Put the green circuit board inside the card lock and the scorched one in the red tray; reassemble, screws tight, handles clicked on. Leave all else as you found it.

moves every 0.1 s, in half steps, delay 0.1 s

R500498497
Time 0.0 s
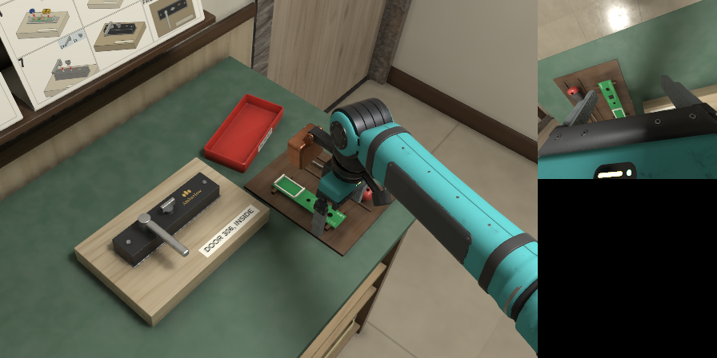C549 R552714413500600500431500428110

B505499500
B518496500
B534493500
B545491500
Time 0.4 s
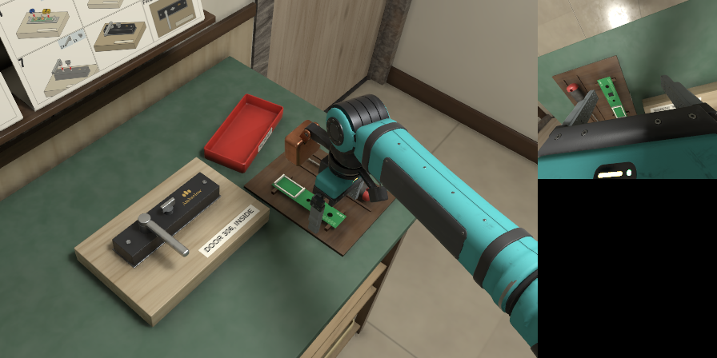C549 R549713417500600500431500428110

R500498500 B548491500
B542492500
B530494500
B514497500
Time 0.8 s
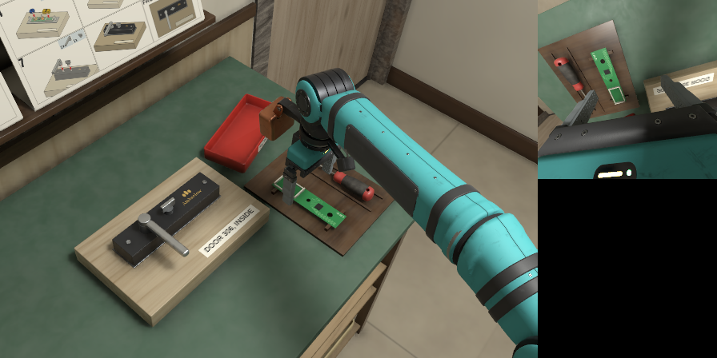C549 R538714433500600499431500428110

hold
hold
hold
hold
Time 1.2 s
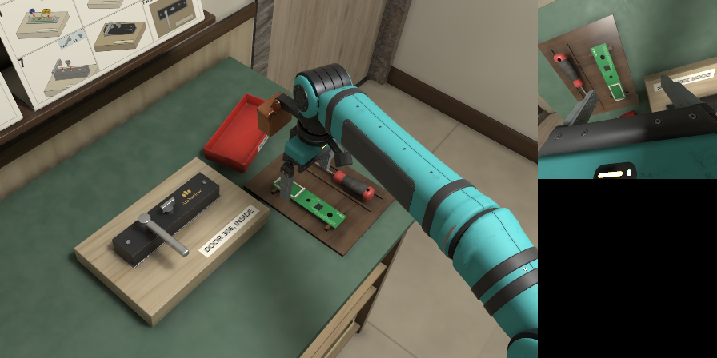C549 R537713434500600500431500428110

hold
hold
R483494493
R460490486
R429486476500498500500
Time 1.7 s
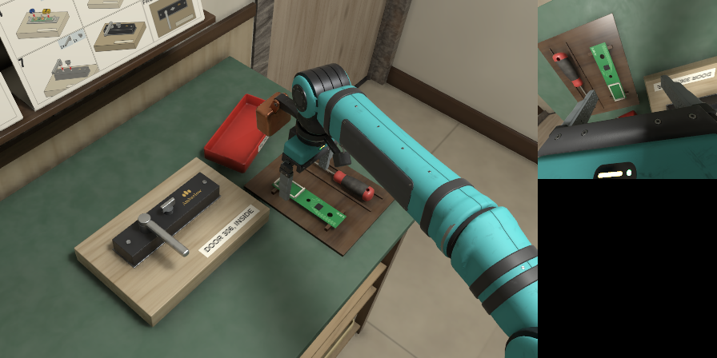C549 R537713434500600500431500428110

R404482468500498500460
R385478464500496500460
R376476463500496500460
R375476462500496500460
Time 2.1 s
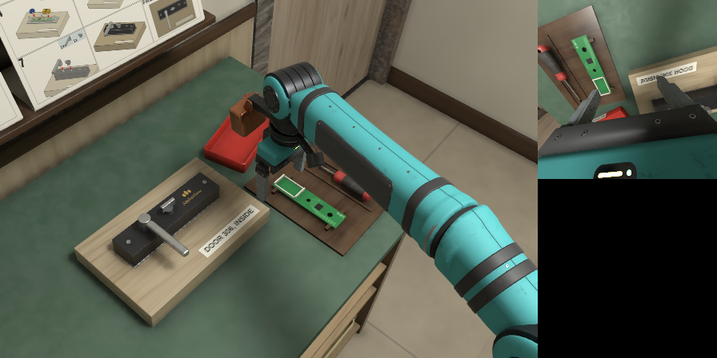C549 R522711430500600500432500427087

R376474460502498501475
R376476460500498503500
R376476460499498502500
R375476462499496502500
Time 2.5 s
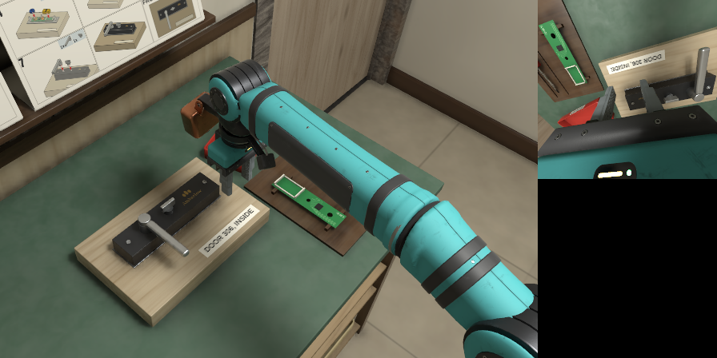C549 R500707424501600501433501426044

R375476462
R375476462
R378476461499498502500
R390482465500496500500
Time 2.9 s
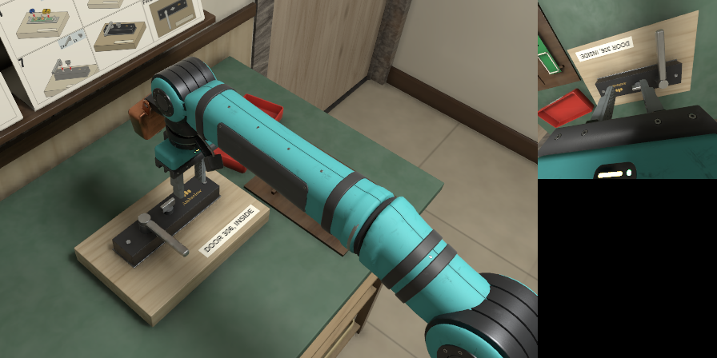C549 R479703418500600500434500425044

R406492470
R436508479
R462522488
R485520494
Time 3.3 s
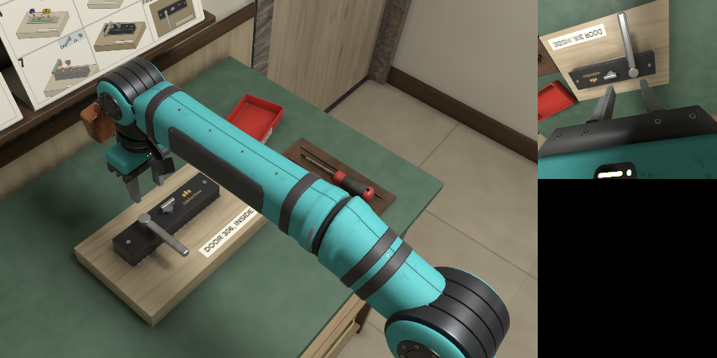C549 R461702413501600500436501423044

hold
R501502498
hold
hold
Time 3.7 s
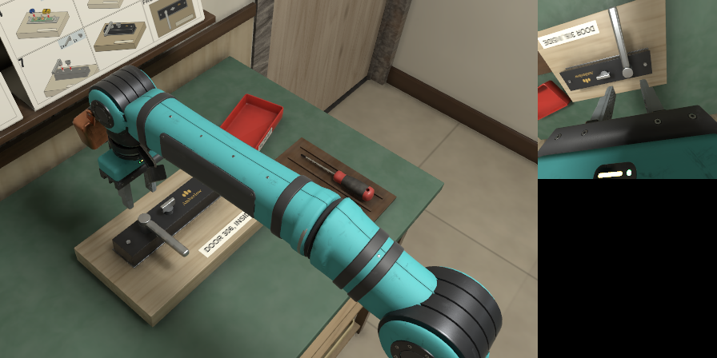C549 R459705413501600500436501424044

hold
hold
R503496500
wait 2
R505510496
R506528495
R506554492499502502500
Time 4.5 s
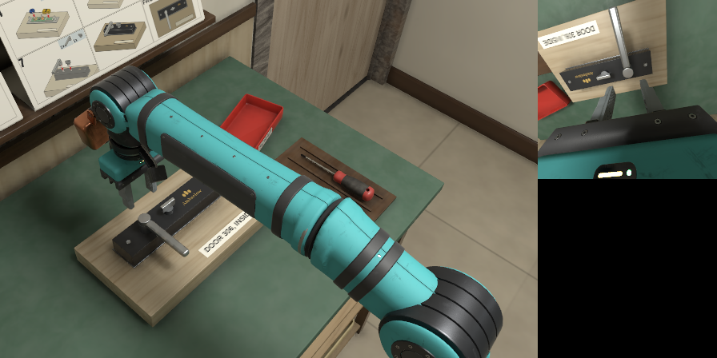C549 R459706413501600500436501424044

R507574490
R506580492
R506572495
R502554497
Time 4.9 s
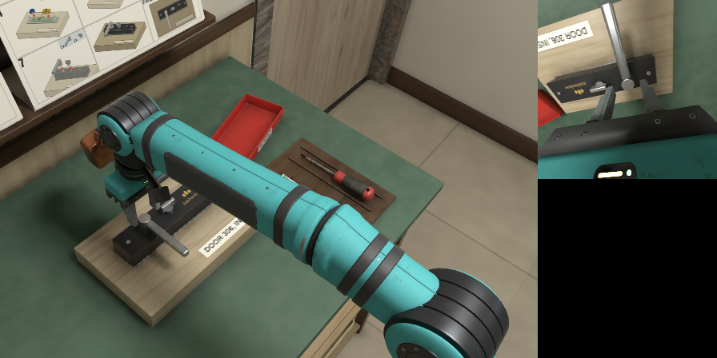C549 R460718411500600500435500424044

R501536498
R501518498
R503506500
hold
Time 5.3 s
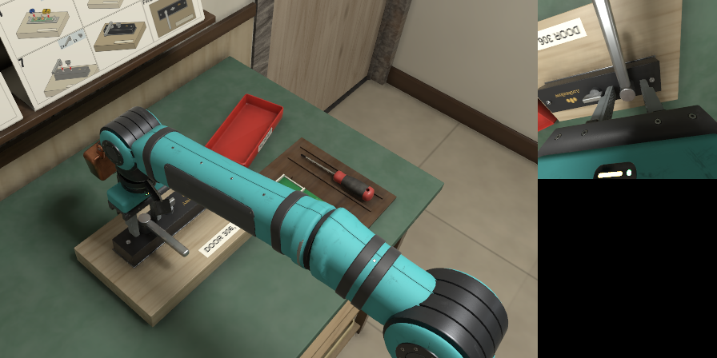C549 R460725411500600500435500424044

hold
R501498498500500500460
R501498498500500500460
R501498498500500500460
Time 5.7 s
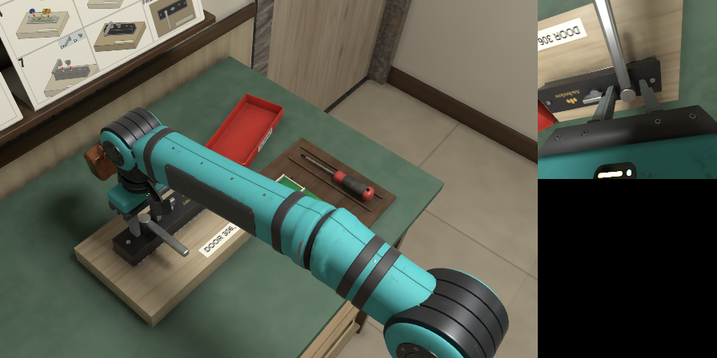C549 R460725411500600500435500424030

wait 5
R503484500
R503470500
R503446500
R501426498
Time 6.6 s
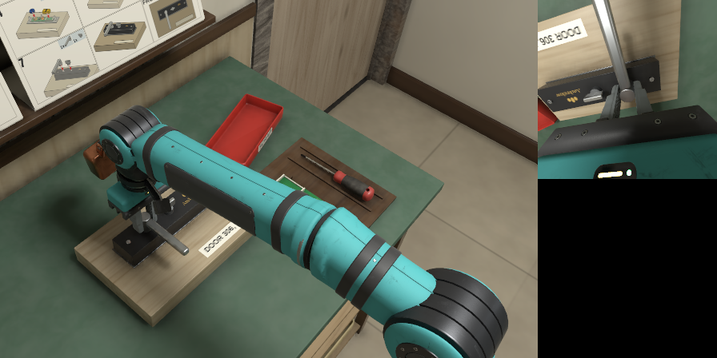C549 R460722411500600500435500424023

R498414496502500501500
R492408487
R479432468504500505500
R461466448507500507500
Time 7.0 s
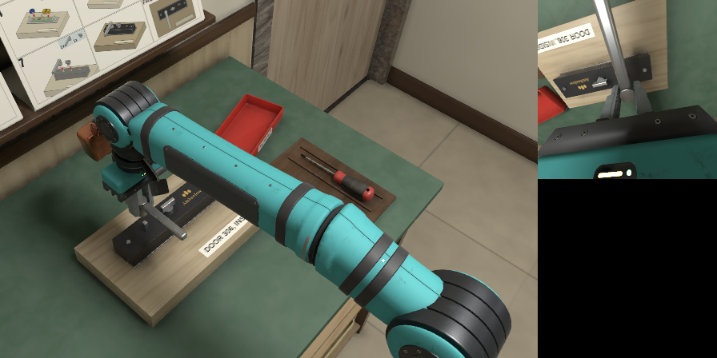C549 R459708410499600501435500424023

R443508425509500511500
R430532408511498513500
R425546399510498514500
R425550399511498515500
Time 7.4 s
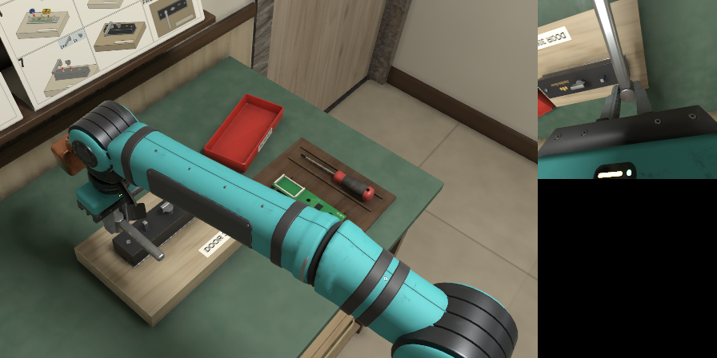C549 R449710398493600506435500424023

R428556404511498515500
R437568413510498514500
R452590436
R474610461504498505500
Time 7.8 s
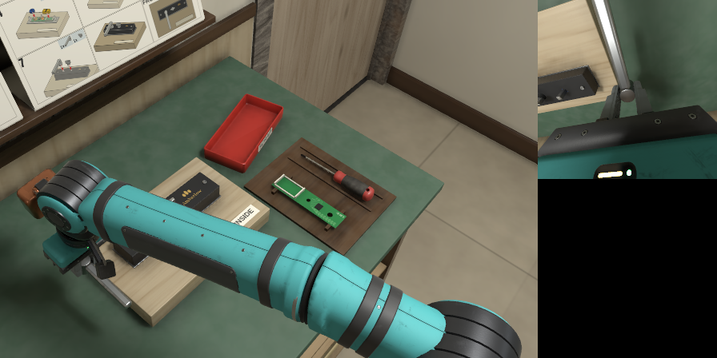C549 R437720382485598513436500423023

R489616485
R499608494
R502578497
R503550500
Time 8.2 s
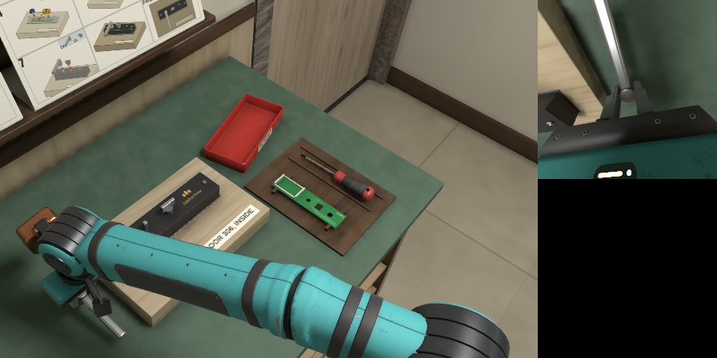C549 R434740379484598514437500423023

R503522500
hold
hold
R503498500
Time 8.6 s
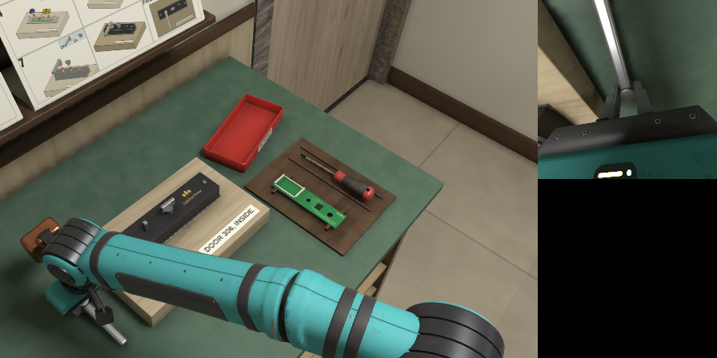C549 R434745378484598513437500423023

hold
hold
R503498500499500502521
hold
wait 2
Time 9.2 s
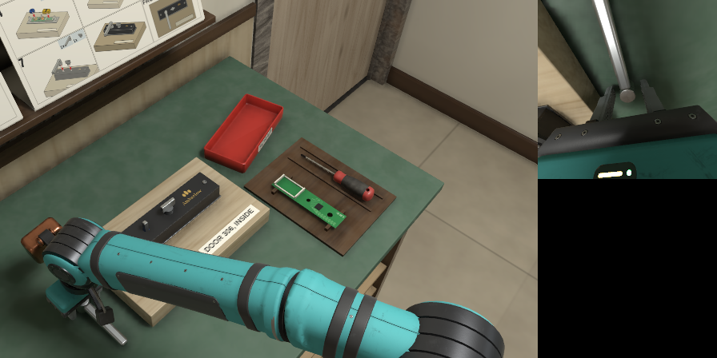C549 R434745378484598513437500423044

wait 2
R502476501
R503454502
R509424509
R518406520500502497506
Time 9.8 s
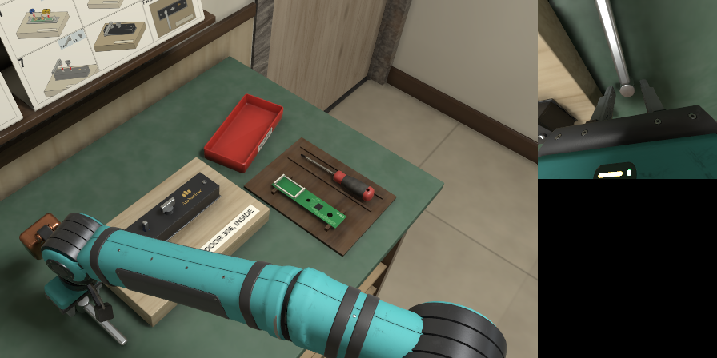C549 R434741379484598513437500423044

R537408544496502495500
R557424568496500492500
R572444588493500490500
R579454599493500490500
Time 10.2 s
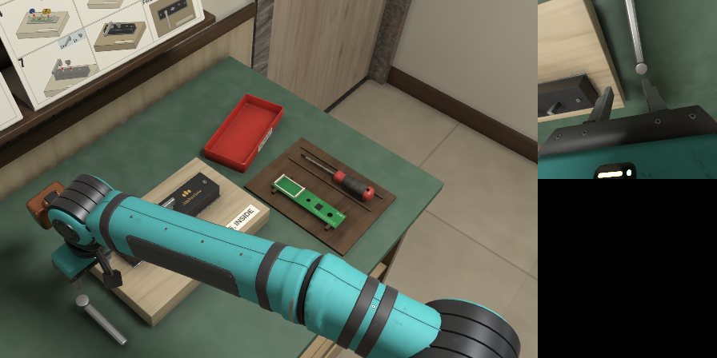C549 R440727387486598511436500423050

R581458603491500489500
R584460602491500489500
R584460602491500489500
R583460601493500490500
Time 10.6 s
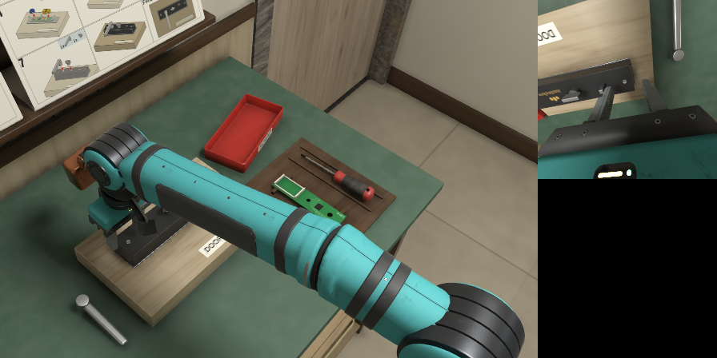C549 R454720404493600505436500423050

R577462595493500490500
R568468583494500491500
R551486559496500492500
R532504538
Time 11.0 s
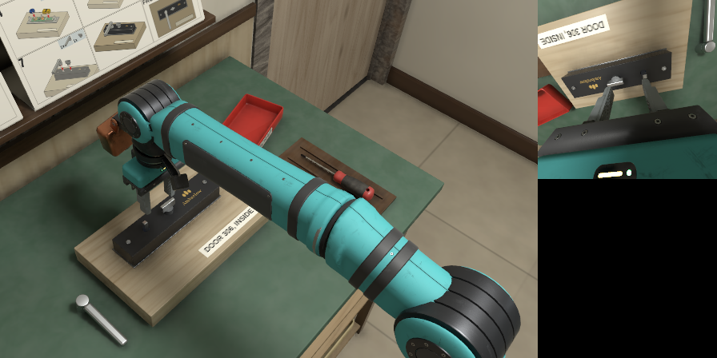C549 R467714419498600501436499423050

R516512516
hold
R503500500
R503496500500500500500
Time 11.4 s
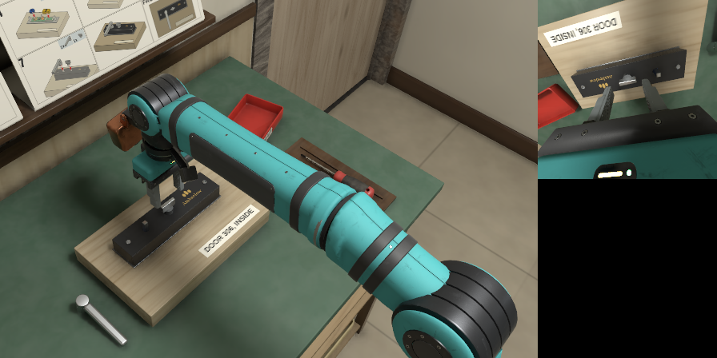C549 R470716423500600500436500423050

hold
R501498498
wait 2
R500498497
hold
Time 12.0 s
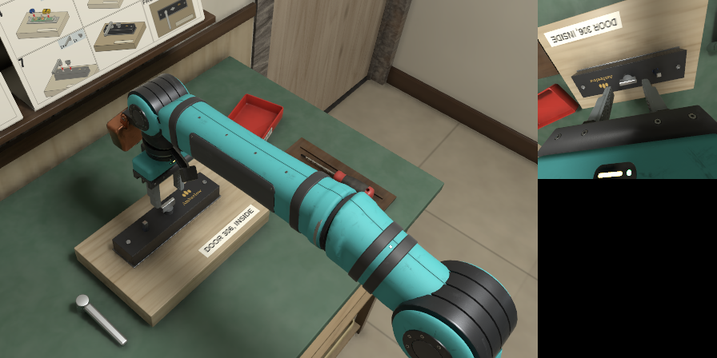C549 R470716423500600500436500423050

hold
hold
R501508498
R500520497500502500500
R500534497
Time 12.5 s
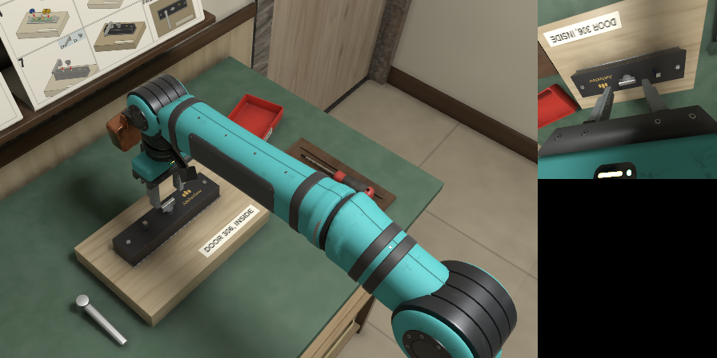C549 R470716423500600500436500423050

R501538498
R501534498
R501526498
R501514498
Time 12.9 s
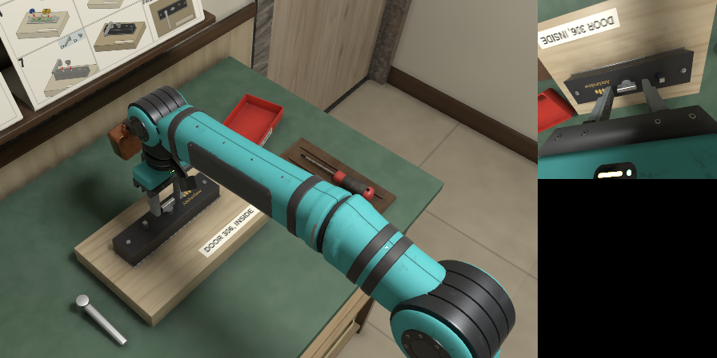C549 R470722422500600500436500424050

hold
hold
hold
R501498498500500500460
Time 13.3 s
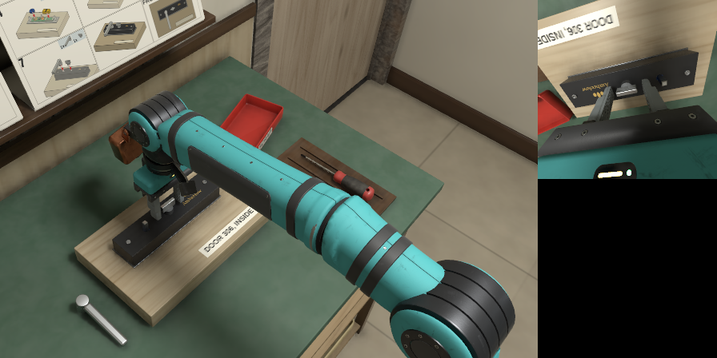C549 R470725422500600500435500424050

R501498498500500500460
R501498498500500500460
R500498497500500500467
hold
hold
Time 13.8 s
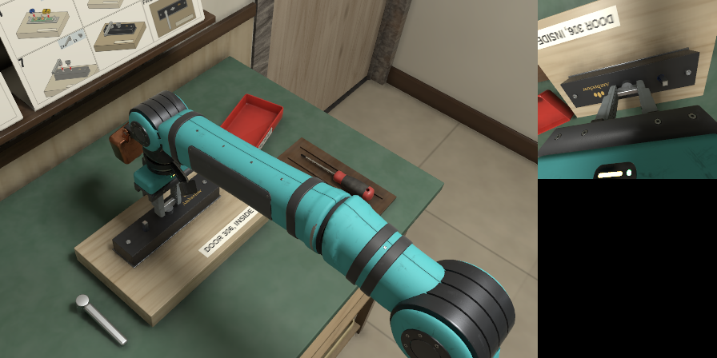C549 R470725423500600500435500424033

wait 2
R500486497
R500472497
R500452497
R501436498
R504418501
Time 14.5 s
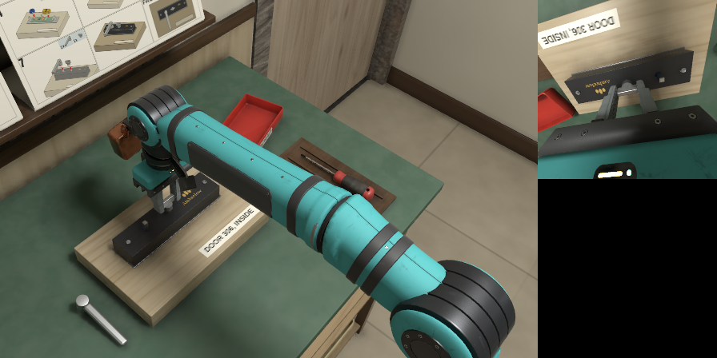C549 R469720422500600500435500424033

R512406504
R531420512
R553446526
R580482540
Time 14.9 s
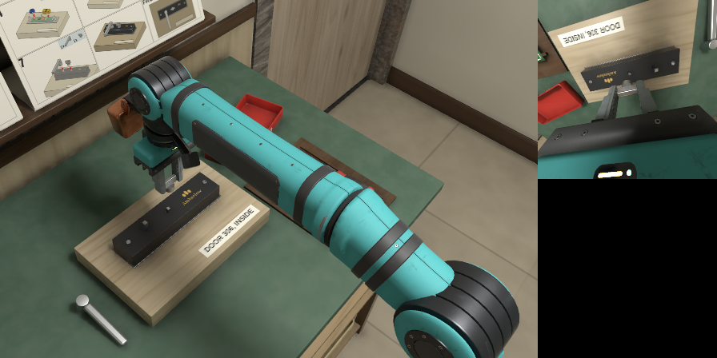C549 R472706424500600500435500424033

R600506549
R612520553
R614524554
R609532551
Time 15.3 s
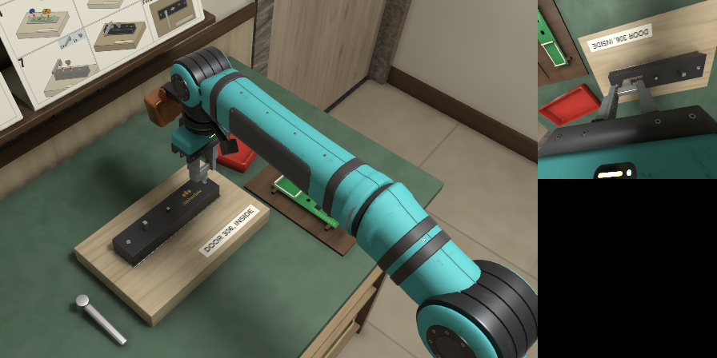C549 R489707432499600500435499424033

R598544548
R574568534501498498500
R546590521
R521600508
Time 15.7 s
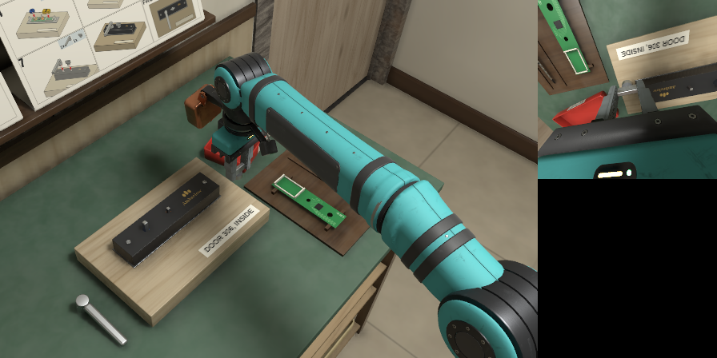C549 R505716440500600500436499423033

R508594503
R501570498
R500546497
hold
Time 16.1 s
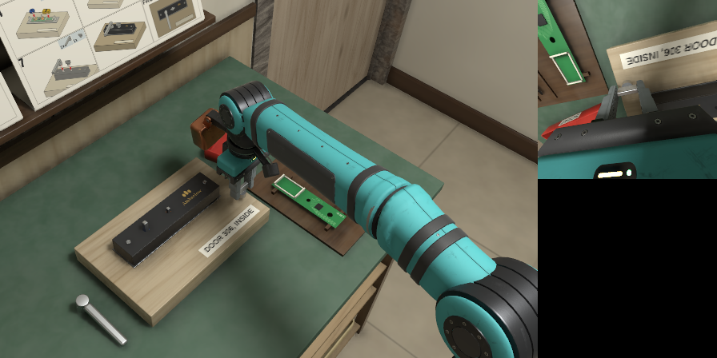C549 R506732440500600500436500423033

R501506498
hold
hold
hold
R500498497500500500517
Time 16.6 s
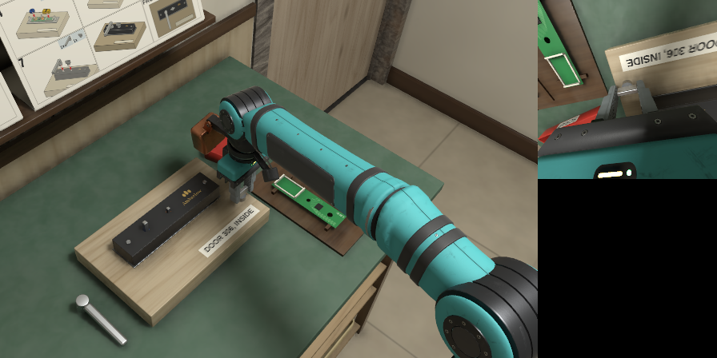C549 R506734440500600500436500423033

hold
hold
hold
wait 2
R501480498
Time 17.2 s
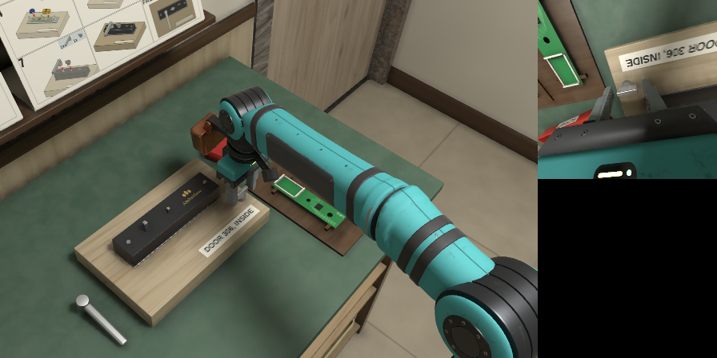C549 R506734440500600500436500423050

R506462499
R518444503502500504500
R534440507505500506500
R562456513507500510500
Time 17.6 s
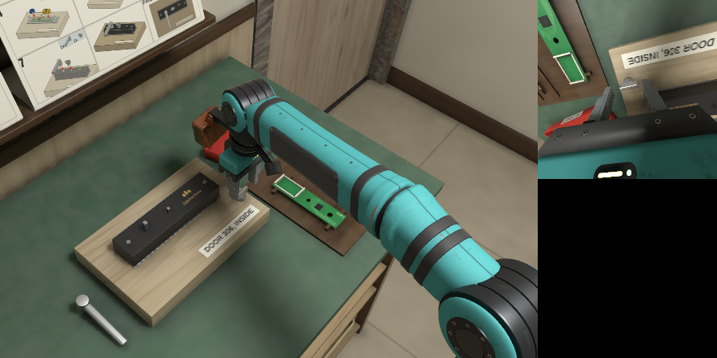C549 R508728441499600500436500423050

R586478520512500514500
R606496524514502518500
R615504528516502519500
R618506528516500519500
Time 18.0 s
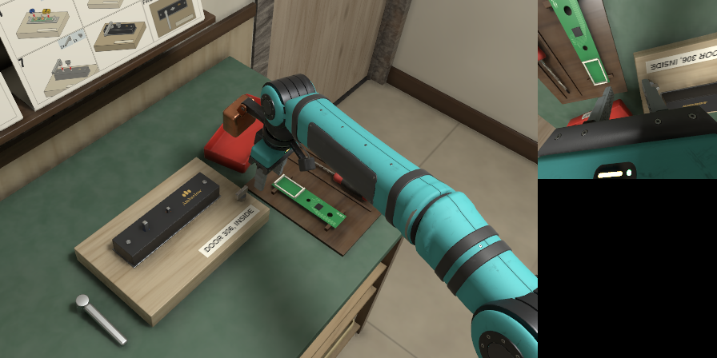C549 R522724444490599507436499423050

R618508528517500517500
R618508528517500517500
R618508528517500517500
R618508528516500519500
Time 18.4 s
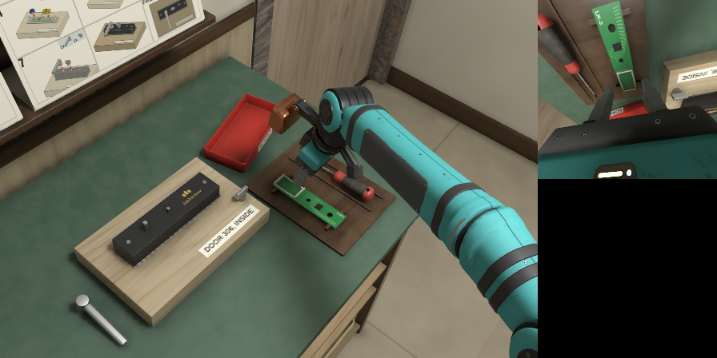C549 R542726449479596517436499423050

R618508528516502519500
R616508527514502518500
R610506525516502516500
R589506520513500512500
